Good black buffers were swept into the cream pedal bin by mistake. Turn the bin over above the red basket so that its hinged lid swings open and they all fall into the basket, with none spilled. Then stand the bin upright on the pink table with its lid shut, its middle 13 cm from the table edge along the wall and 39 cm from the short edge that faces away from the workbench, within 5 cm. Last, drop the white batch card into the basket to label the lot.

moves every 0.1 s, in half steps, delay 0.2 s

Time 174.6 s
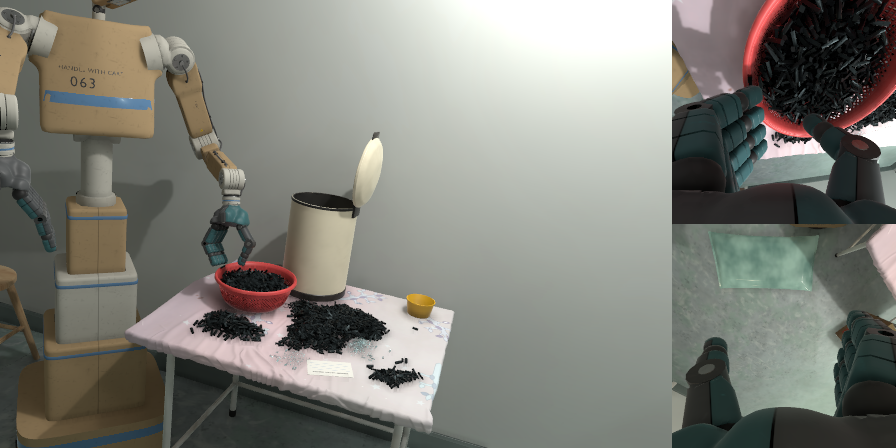C516 R331610527499600501588500547156t500404681i543593684m514593684r486593684l457593684e285552595 L430661676511596473597484482053t500541680i543462683m514462683r486462683l457462683e382583764

L497486501
hold
hold
hold
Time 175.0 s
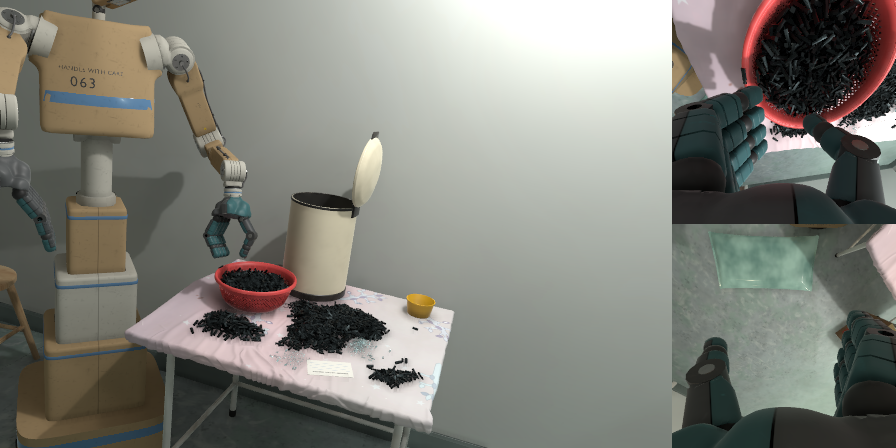C516 R330610527499600501588500547156t500404681i543593684m514593684r486593684l457593684e285552595 L430655676511596473597484482053t500541680i543462683m514462683r486462683l457462683e385581767

hold
hold
hold
hold
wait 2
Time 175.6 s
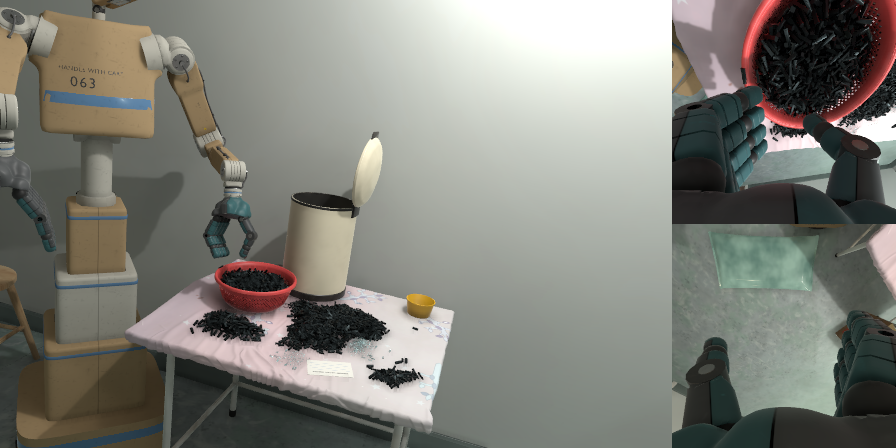C516 R330610527499600501588500547156t500404681i543593684m514593684r486593684l457593684e285552595 L430655676511596473597484482053t500541680i543462683m514462683r486462683l457462683e385581767

hold
hold
hold
hold
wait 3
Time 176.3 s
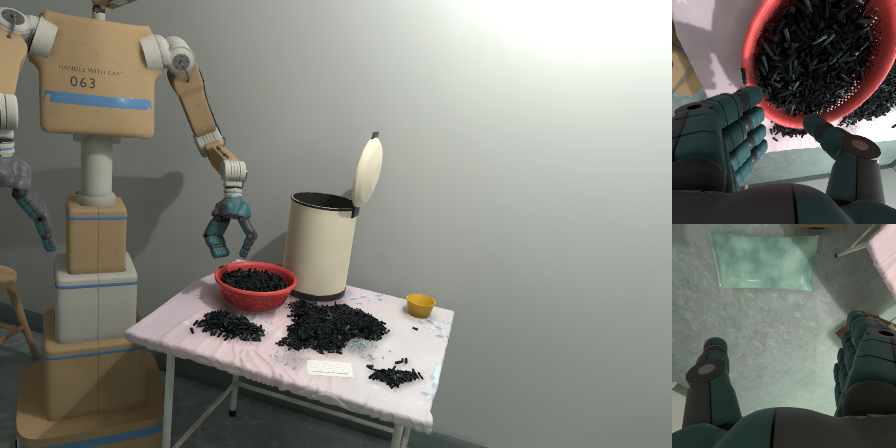C516 R330610527499600501588500547156t500404681i543593684m514593684r486593684l457593684e285552595 L430655676511596473597484482053t500541680i543462683m514462683r486462683l457462683e385581767

hold
hold
hold
hold
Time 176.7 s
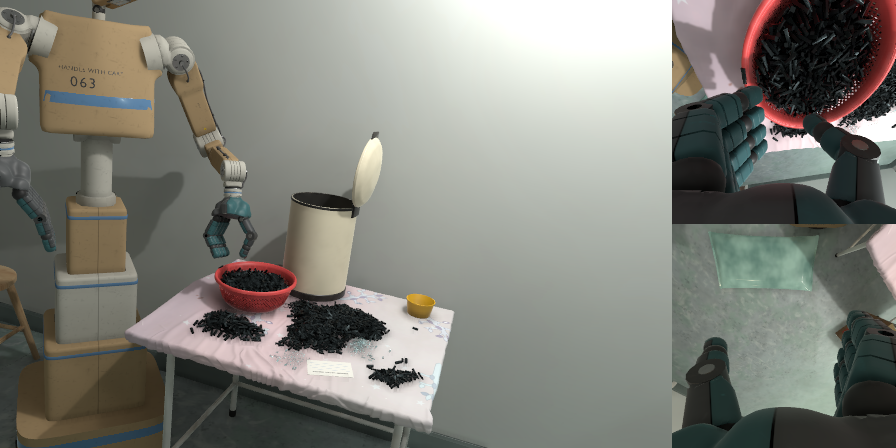C516 R330610527499600501588500547156t500404681i543593684m514593684r486593684l457593684e285552595 L430655676511596473597484482053t500541680i543462683m514462683r486462683l457462683e385581767

hold
hold
hold
hold
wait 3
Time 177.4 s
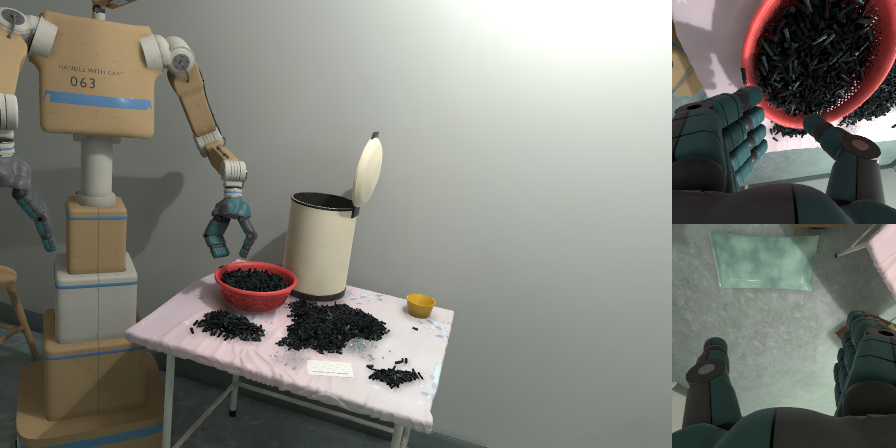C516 R330610527499600501588500547156t500404681i543593684m514593684r486593684l457593684e285552595 L430655676511596473597484482053t500541680i543462683m514462683r486462683l457462683e385581767

hold
hold
hold
hold
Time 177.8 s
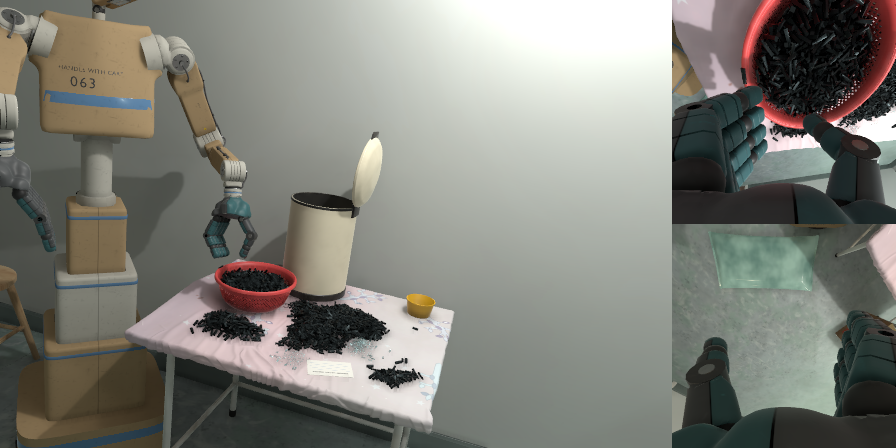C516 R330610527499600501588500547156t500404681i543593684m514593684r486593684l457593684e285552595 L430655676511596473597484482053t500541680i543462683m514462683r486462683l457462683e385581767

hold
hold
hold
hold
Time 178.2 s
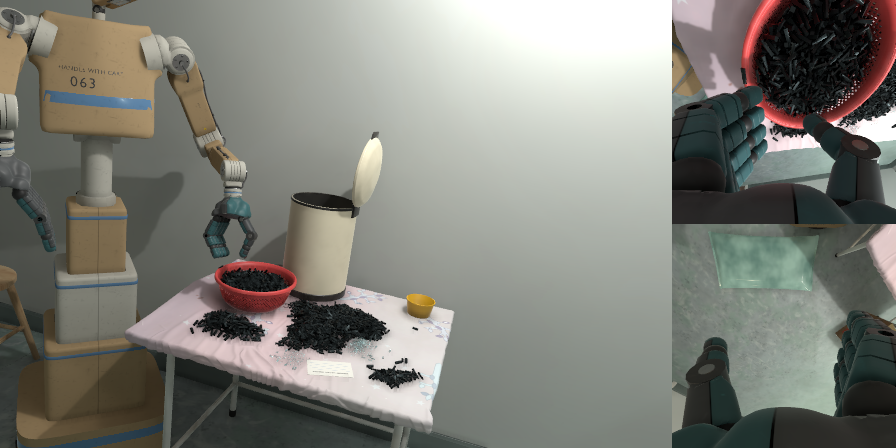C516 R330610527499600501588500547156t500404681i543593684m514593684r486593684l457593684e285552595 L430655676511596473597484482053t500541680i543462683m514462683r486462683l457462683e385581767

hold
hold
hold
hold
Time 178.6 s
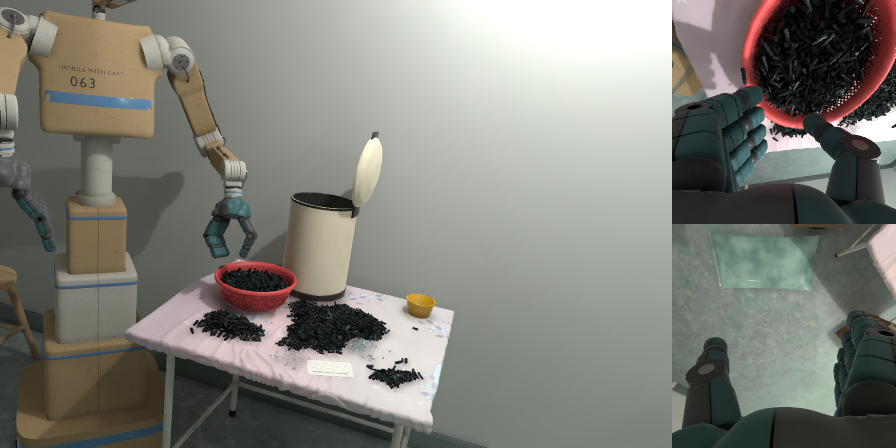C516 R330610527499600501588500547156t500404681i543593684m514593684r486593684l457593684e285552595 L430655676511596473597484482053t500541680i543462683m514462683r486462683l457462683e385581767

hold
hold
hold
hold
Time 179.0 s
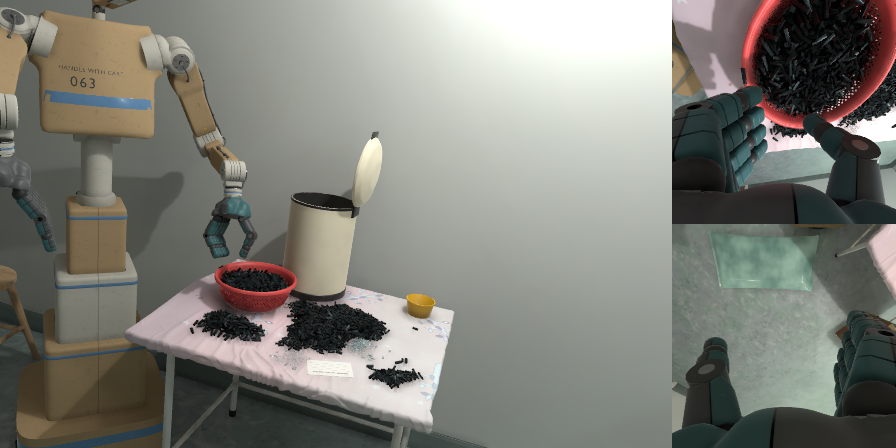C516 R330610527499600501588500547156t500404681i543593684m514593684r486593684l457593684e285552595 L430655676511596473597484482053t500541680i543462683m514462683r486462683l457462683e385581767

hold
hold
hold
hold
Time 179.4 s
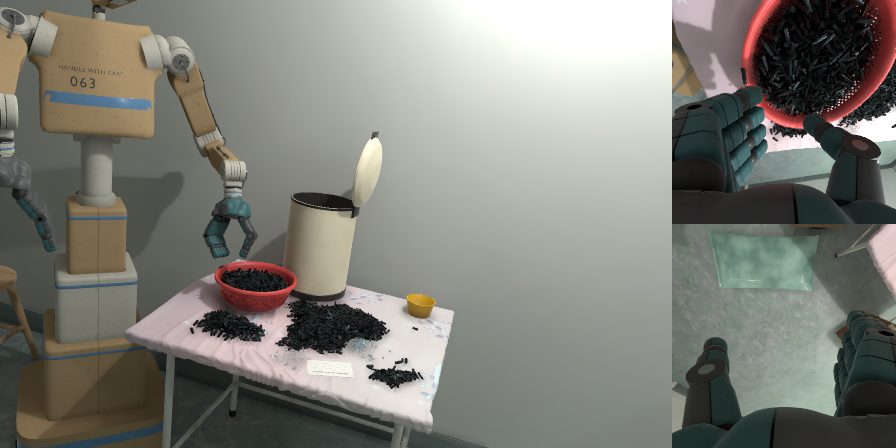C516 R330610527499600501588500547156t500404681i543593684m514593684r486593684l457593684e285552595 L430655676511596473597484482053t500541680i543462683m514462683r486462683l457462683e385581767

hold
hold
hold
hold
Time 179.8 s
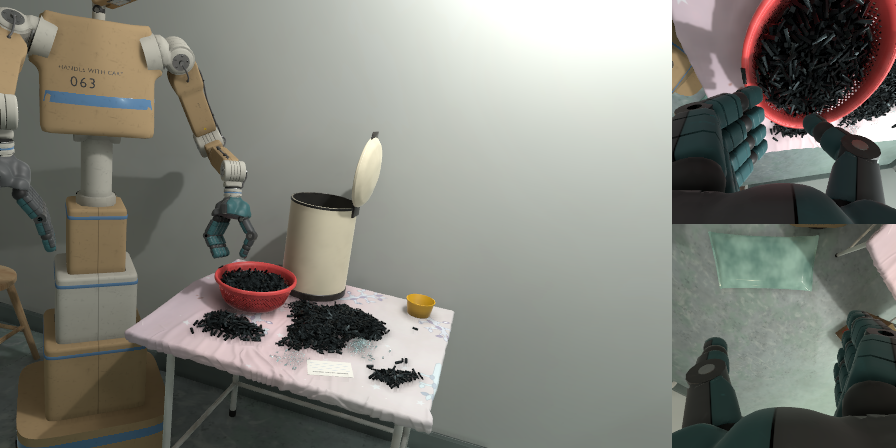C516 R330610527499600501588500547156t500404681i543593684m514593684r486593684l457593684e285552595 L430655676511596473597484482053t500541680i543462683m514462683r486462683l457462683e385581767

hold
hold
hold
hold
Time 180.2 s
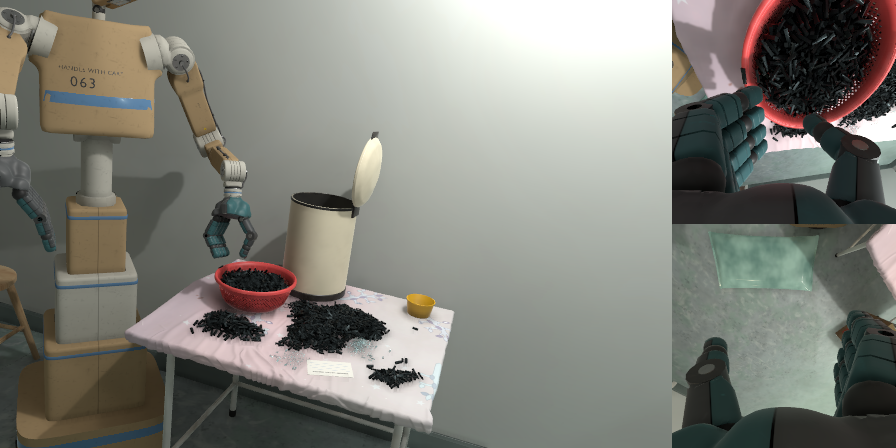C516 R330610527499600501588500547156t500404681i543593684m514593684r486593684l457593684e285552595 L430655676511596473597484482053t500541680i543462683m514462683r486462683l457462683e385581767

hold
hold
hold
hold
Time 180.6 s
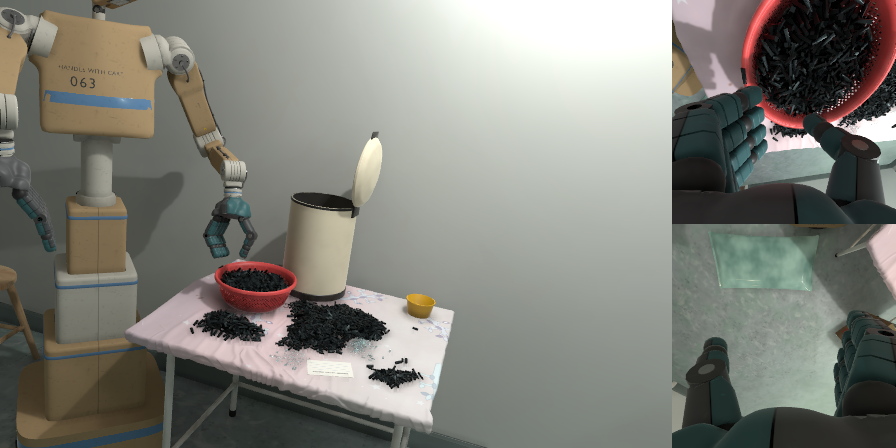C516 R330610527499600501588500547156t500404681i543593684m514593684r486593684l457593684e285552595 L430655676511596473597484482053t500541680i543462683m514462683r486462683l457462683e385581767

hold
hold
hold
hold
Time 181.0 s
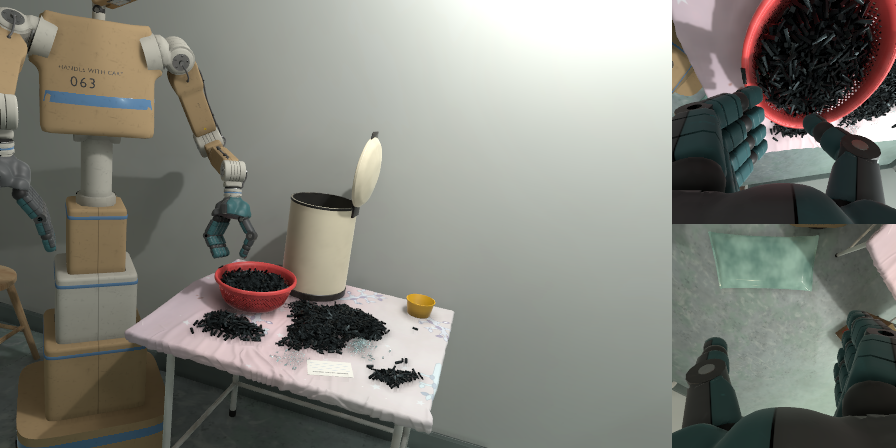C516 R330610527499600501588500547156t500404681i543593684m514593684r486593684l457593684e285552595 L430655676511596473597484482053t500541680i543462683m514462683r486462683l457462683e385581767

hold
hold
hold
hold
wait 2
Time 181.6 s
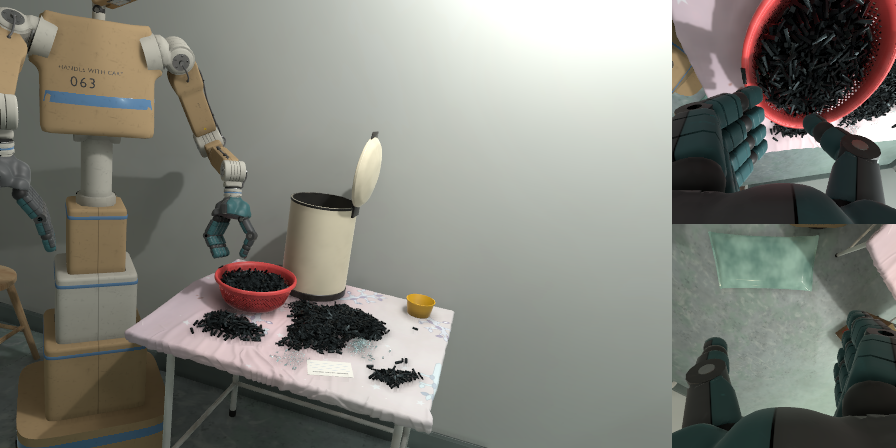C516 R330610527499600501588500547156t500404681i543593684m514593684r486593684l457593684e285552595 L430655676511596473597484482053t500541680i543462683m514462683r486462683l457462683e385581767

hold
hold
hold
hold
hold
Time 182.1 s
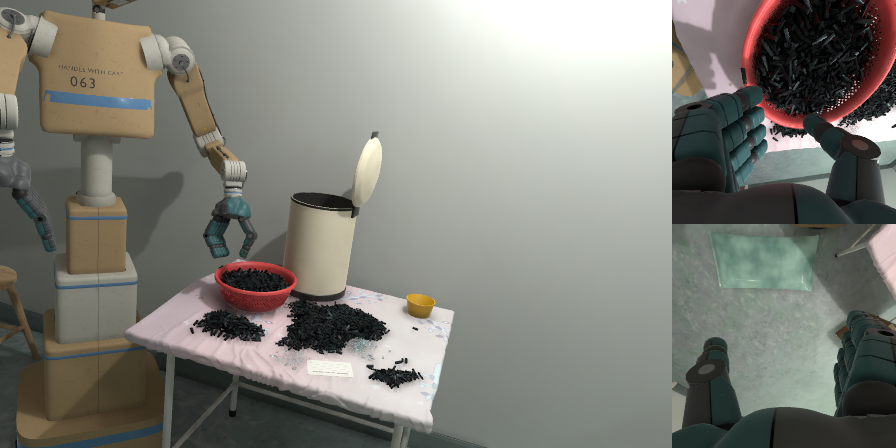C516 R330610527499600501588500547156t500404681i543593684m514593684r486593684l457593684e285552595 L430655676511596473597484482053t500541680i543462683m514462683r486462683l457462683e385581767

hold
hold
hold
hold
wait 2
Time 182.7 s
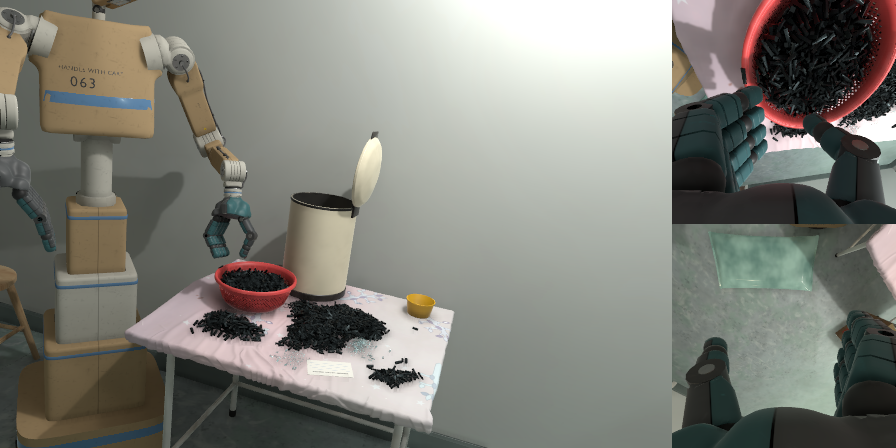C516 R330610527499600501588500547156t500404681i543593684m514593684r486593684l457593684e285552595 L430655676511596473597484482053t500541680i543462683m514462683r486462683l457462683e385581767

hold
hold
hold
hold
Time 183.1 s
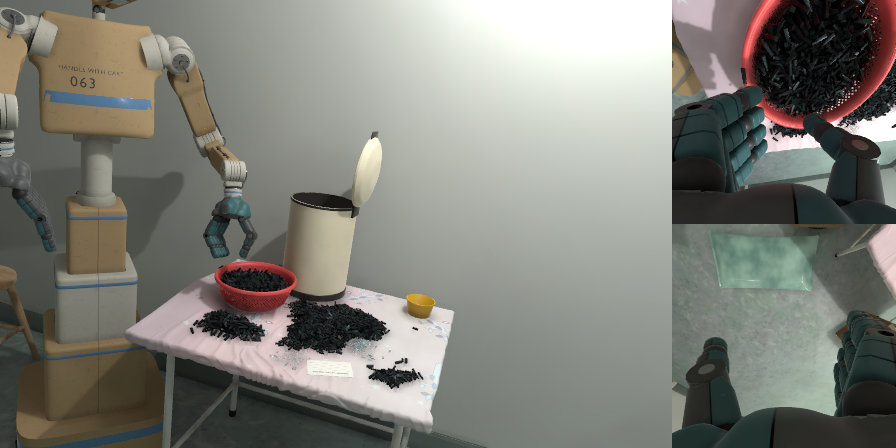C516 R330610527499600501588500547156t500404681i543593684m514593684r486593684l457593684e285552595 L430655676511596473597484482053t500541680i543462683m514462683r486462683l457462683e385581767

hold
hold
hold
L485498504510502511500
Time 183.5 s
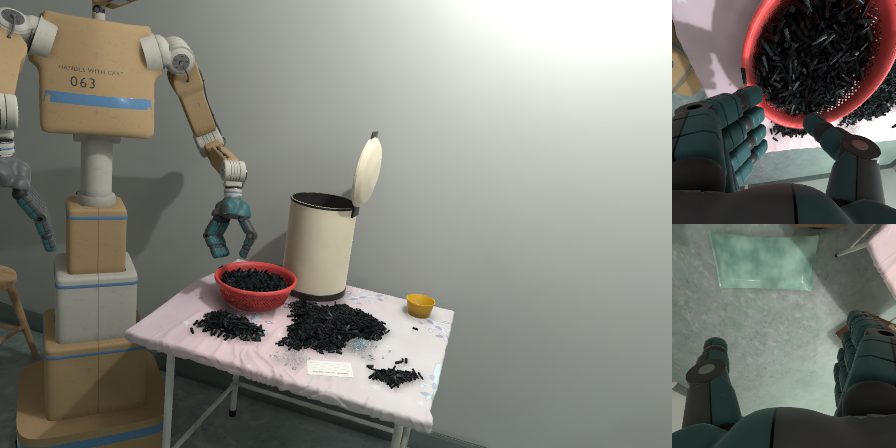C516 R330610527499600501588500547156t500404681i543593684m514593684r486593684l457593684e285552595 L430655676511596473597484482053t500541680i543462683m514462683r486462683l457462683e385581767

L470500508520506523500
L465504508526508525500
L463514509526506525500
L460526510520506523500
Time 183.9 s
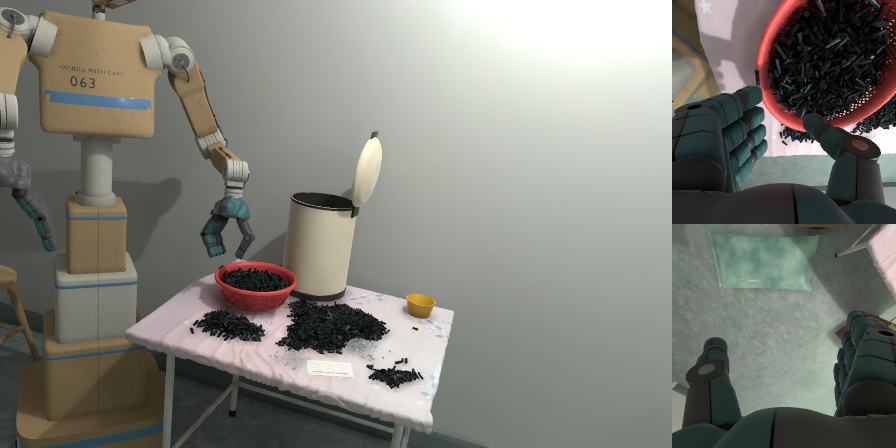C516 R330610527499600501588500547156t500404681i543593684m514593684r486593684l457593684e285552595 L426656677500598483597496478053t500541680i543462683m514462683r486462683l457462683e388582763

L461538513516504518500
L472542509
L482542505
L487534505
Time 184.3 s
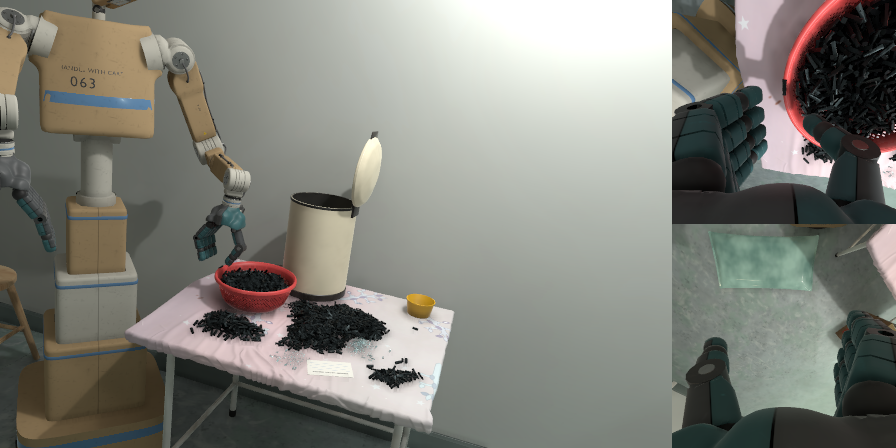C516 R330610527499600501588500547156t500404681i543593684m514593684r486593684l457593684e285552595 L418663680485599497596514475053t500541680i543462683m514462683r486462683l457462683e388585754

L487524505500500500500
L484514506
L481506507
L479500508
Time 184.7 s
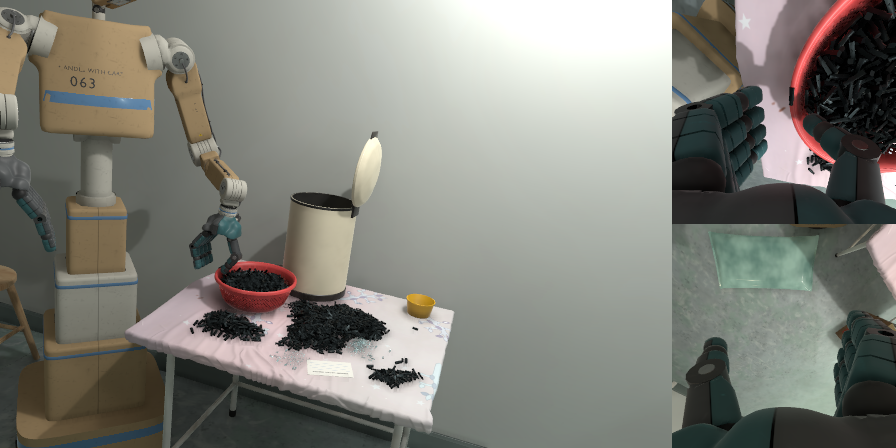C516 R330610527499600501588500547156t500404681i543593684m514593684r486593684l457593684e285552595 L416671680484599497596514475053t500541680i543462683m514462683r486462683l457462683e384587751

L476498509
L473498510
L468498512
L466500511
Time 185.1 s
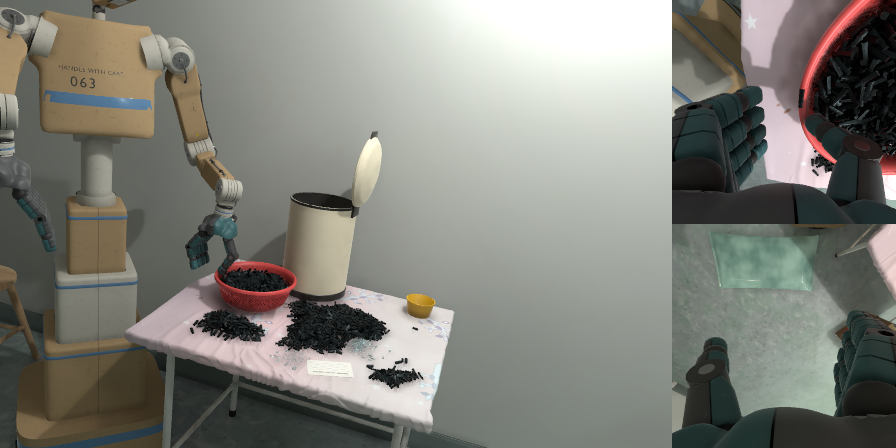C516 R331610527499600501588500547156t500404681i543593684m514593684r486593684l457593684e285552595 L412671682485599497596513475057t500545680i543462683m514462683r486462683l457462683e380588753

L466500511t500494500
L466500511t500493500
L468500512t500491500
L481496507
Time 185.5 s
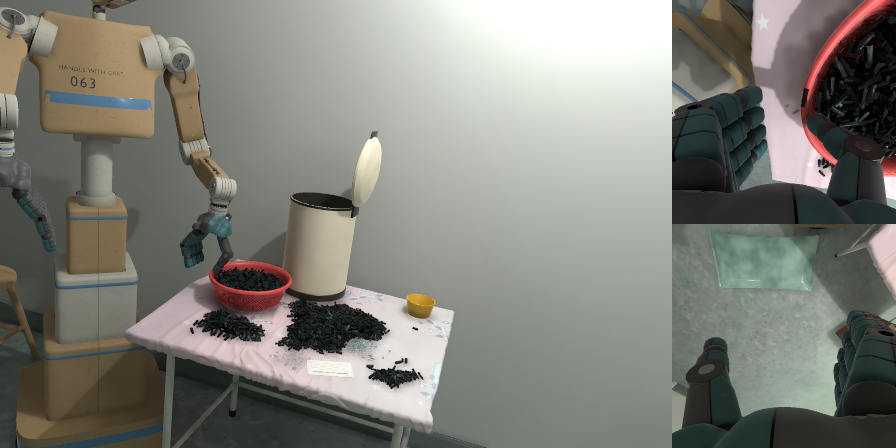C516 R330610527499600501588500547156t500404681i543593684m514593684r486593684l457593684e285552595 L407671683486599496596513475059t500546681i543462683m514462683r486462683l457462683e374588754

L495492502t500490499
L505484498t500490499
L510474498
L512466497t500497499
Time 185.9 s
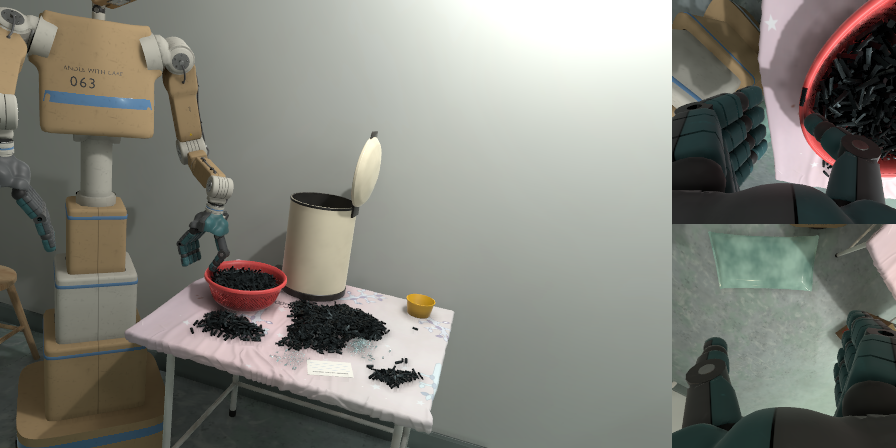C516 R330610527499600501588500547156t500404681i543593684m514593684r486593684l457593684e285552595 L405670684485599497596514475054t500541681i543462683m514462683r486462683l457462683e372589755

L509460495t500503500
L505454498
L503452499t500504500
L502466501t500503500
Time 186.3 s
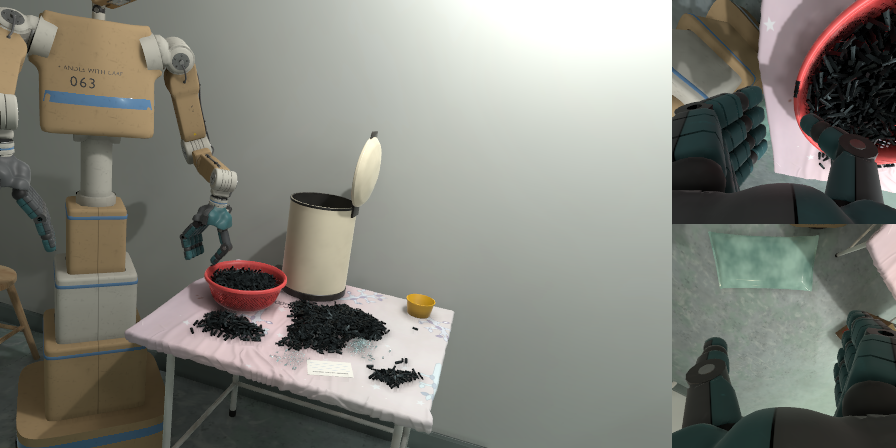C516 R330610527499600501588500547156t500404681i543593684m514593684r486593684l457593684e285552595 L407663683485599497596514475050t500538680i543462683m514462683r486462683l457462683e376587756

hold
L497498501
hold
hold
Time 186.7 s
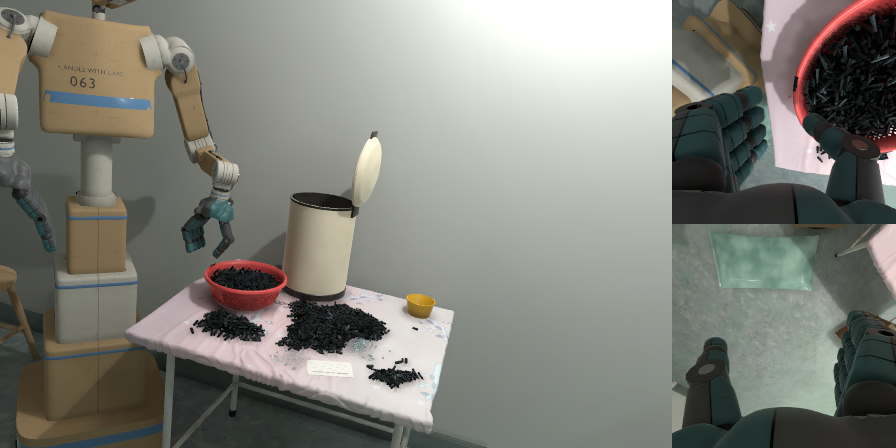C516 R330610527499600501588500547156t500404681i543593684m514593684r486593684l457593684e285552595 L408658683485599497596514475053t500540680i543462683m514462683r486462683l457462683e379586758

hold
hold
hold
hold
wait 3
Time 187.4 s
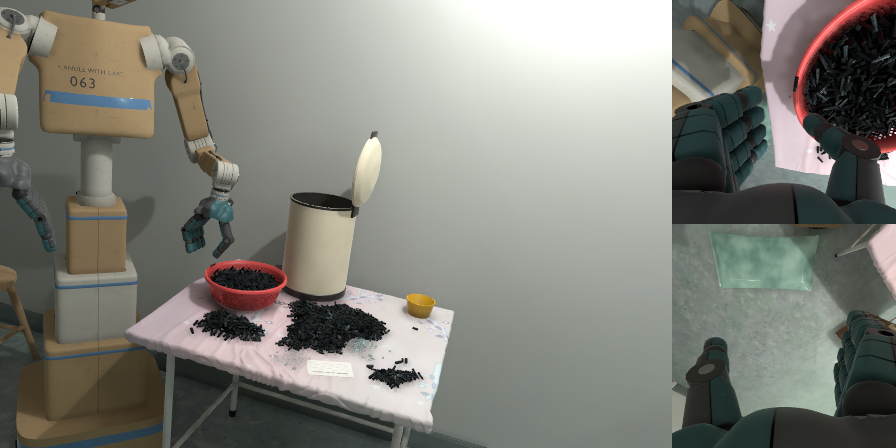C516 R330610527499600501588500547156t500404681i543593684m514593684r486593684l457593684e285552595 L408658683484599497596514475053t500541680i543462683m514462683r486462683l457462683e379586758

hold
hold
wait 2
Lm500499500r500499500l500499500
Lt500509503i500492502m500492502r500492502l500492502
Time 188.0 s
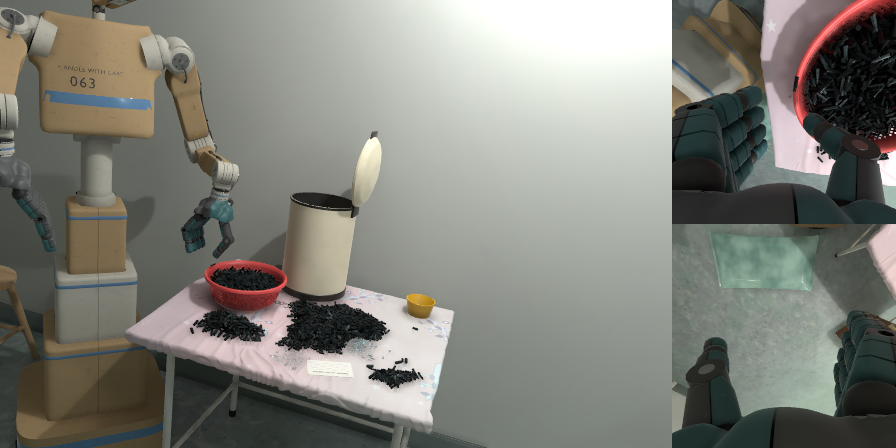C516 R330610527499600501588500547156t500404681i543593684m514593684r486593684l457593684e285552595 L408658683484599497596514475053t500541680i543462683m514462683r486462683l457462683e379586758

Lt500524506i500480504m500480504r500480504l500480504
Lt500545504i500459503m500459503r500459503l500459503
Lt500544500i500458500m500458500r500458500l500458500
Lt500537495i500469497m500469497r500469497l500469497
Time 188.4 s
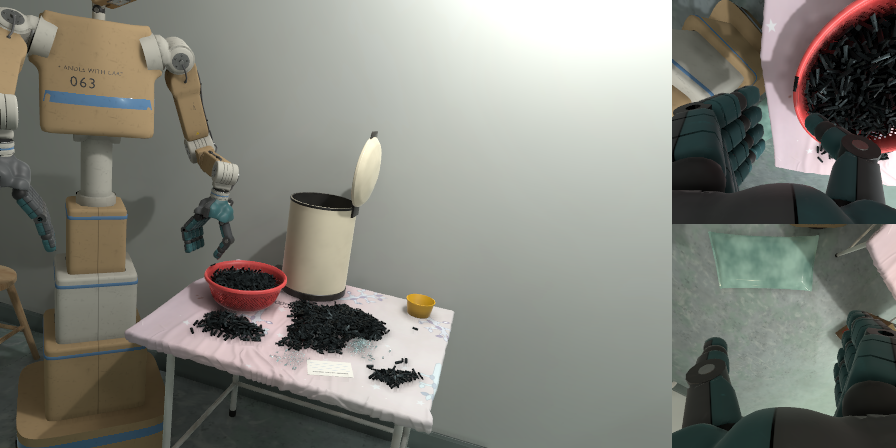C516 R330610527499600501588500547156t500404681i543593684m514593684r486593684l457593684e285552595 L408658683484599497596514475067t500547682i543455685m514455685r486455685l457455685e379586758

Lt500522494i500483496m500483496r500483496l500483496
Li500489497m500489497r500489497l500489497
hold
hold
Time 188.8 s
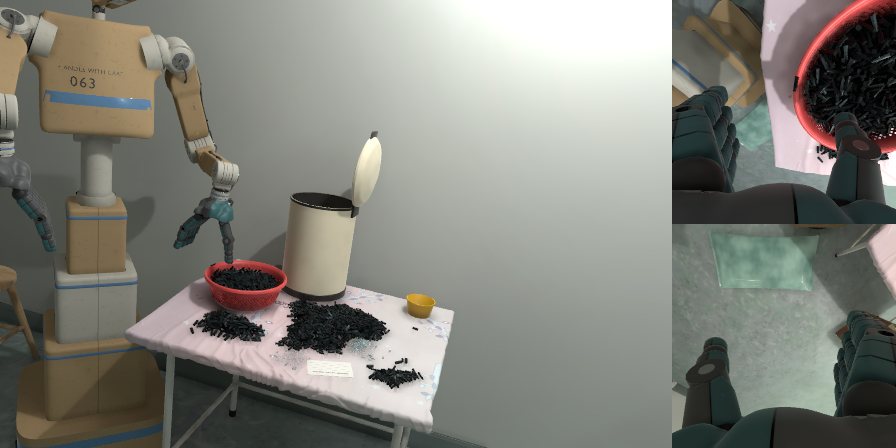C516 R330610527499600501588500547156t500404681i543593684m514593684r486593684l457593684e285552595 L408658683484599497596514475146t500587684i543415686m514415686r486415686l457415686e379586758

Lt500502499
hold
hold
hold
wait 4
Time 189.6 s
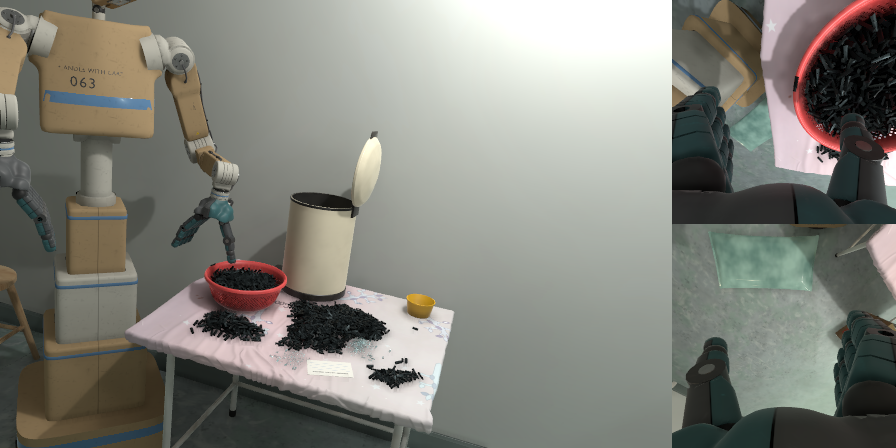C516 R330610527499600501588500547156t500404681i543593684m514593684r486593684l457593684e285552595 L408658683484599497596514475156t500596680i543406683m514406683r486406683l457406683e379586758

hold
hold
hold
hold
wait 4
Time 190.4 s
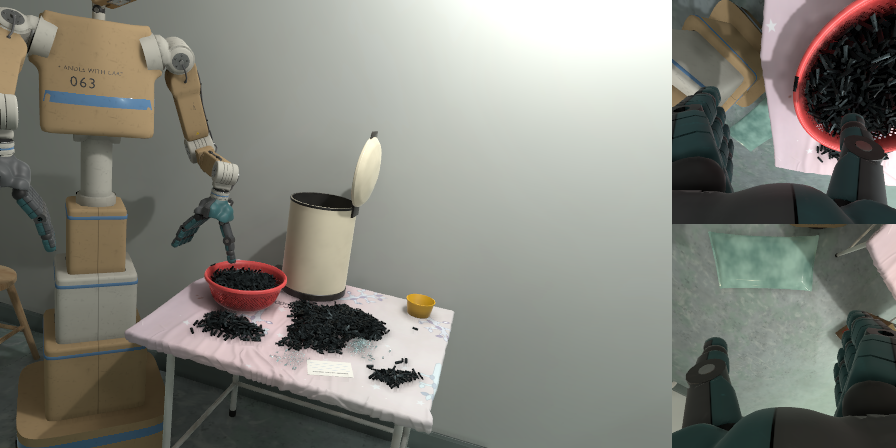C516 R330610527499600501588500547156t500404681i543593684m514593684r486593684l457593684e285552595 L408658683484599497596514475156t500596680i543406683m514406683r486406683l457406683e379586758

hold
hold
hold
hold
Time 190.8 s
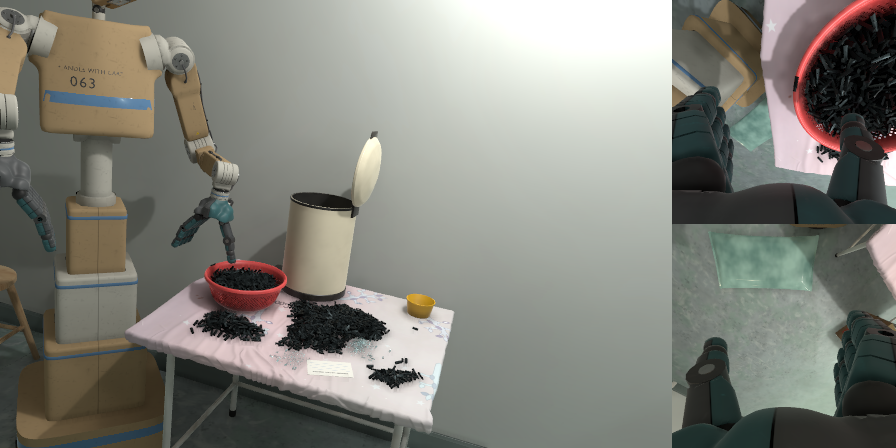C516 R330610527499600501588500547156t500404681i543593684m514593684r486593684l457593684e285552595 L408658683484599497596514475156t500596680i543406683m514406683r486406683l457406683e379586758

hold
hold
hold
hold
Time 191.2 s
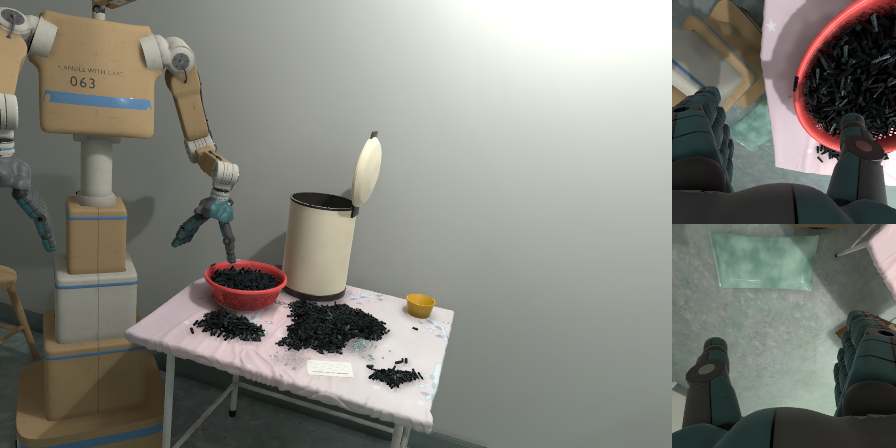C516 R330610527499600501588500547156t500404681i543593684m514593684r486593684l457593684e285552595 L408658683484599497596514475156t500596680i543406683m514406683r486406683l457406683e379586758

hold
hold
hold
hold
